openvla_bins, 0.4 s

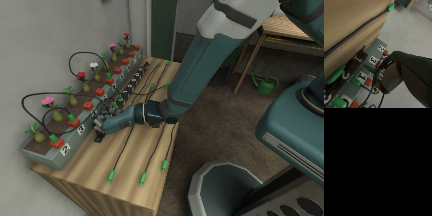R -205 20 519, -81 -31 50, -58 58 -57, 0, tips 18 38 107, 19 51 108, 7 45 63. Base. Camera 1335, 6 -69 -72

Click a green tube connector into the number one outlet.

128 128 128 128 128 128 0 128 128 128 128 128 128 128 128 128 128 128 128
